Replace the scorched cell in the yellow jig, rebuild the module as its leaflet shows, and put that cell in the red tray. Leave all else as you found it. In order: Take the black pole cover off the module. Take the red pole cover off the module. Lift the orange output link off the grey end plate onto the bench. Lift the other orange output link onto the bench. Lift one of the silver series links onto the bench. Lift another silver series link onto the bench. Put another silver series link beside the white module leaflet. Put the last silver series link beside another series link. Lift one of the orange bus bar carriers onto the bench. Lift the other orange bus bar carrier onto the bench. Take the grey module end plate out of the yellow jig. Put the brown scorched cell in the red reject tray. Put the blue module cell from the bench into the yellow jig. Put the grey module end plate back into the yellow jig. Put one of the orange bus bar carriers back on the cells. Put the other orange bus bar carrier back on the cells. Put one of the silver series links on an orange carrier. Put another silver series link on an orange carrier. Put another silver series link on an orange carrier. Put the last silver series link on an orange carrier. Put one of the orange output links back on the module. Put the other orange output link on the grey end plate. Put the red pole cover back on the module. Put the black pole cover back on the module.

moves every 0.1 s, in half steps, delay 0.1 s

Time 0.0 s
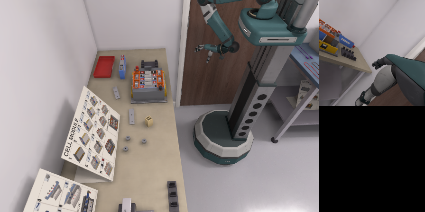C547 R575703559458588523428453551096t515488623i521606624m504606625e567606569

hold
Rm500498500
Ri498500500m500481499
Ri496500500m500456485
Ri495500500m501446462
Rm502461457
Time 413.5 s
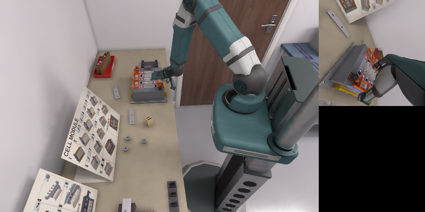C547 R498694480513583554403500523063t515495624i515602625m506544574e532562435

R485478470500494500500
R485482468498492500500
R485484466500492500500
R485484466500492500500
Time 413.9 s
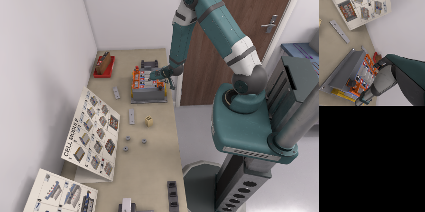C547 R495689473510584554402500518070t515489623i515604624m506544574e532557430

R483484466500492500500
R483484464498492500500
R483484466500492500500
R485484466500492500500
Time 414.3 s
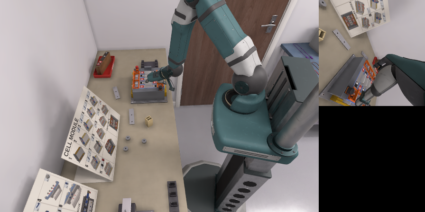C547 R491685465506584555401500511071t515489623i515604624m506544574e531553424

R485484466500492500500
R483484466500490500500
R483484466500490500500
R483484464500492500500
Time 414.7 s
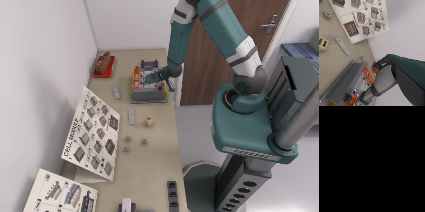C547 R488682459503583555400500505071t515489623i515604624m506544574e530551420

R485484464498492500500
R485484466500492500500
R483484466500490500500
R483484466500490500500
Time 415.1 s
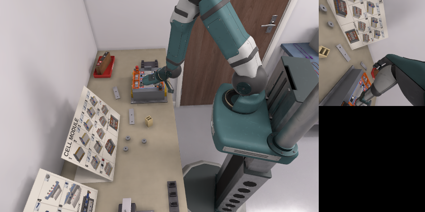C547 R485679452499583555400500499071t515489623i515604624m506544574e531547415

R485486468500492500500
R488488472500492500500
R489490479
R492494485498496500500
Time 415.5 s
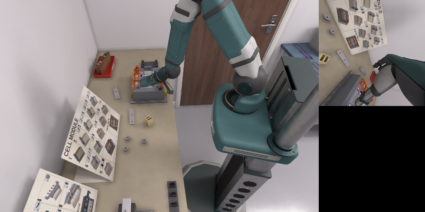C547 R482676445496583555400500493071t515489623i515604624m506544574e531545410

hold
hold
R500500500500500500500
hold
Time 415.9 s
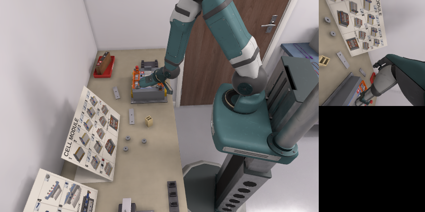C547 R481675444496584555400500492071t515489623i515604624m506544574e531544409

hold
hold
hold
hold
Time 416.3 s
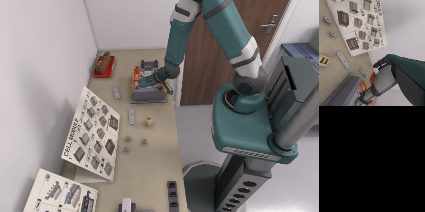C547 R481675444496584555400500492071t515489623i515604624m506544574e531544409

hold
hold
hold
hold
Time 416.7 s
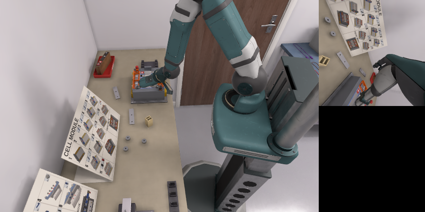C547 R481675444496584555400500492071t515489623i515604624m506544574e531544409

done
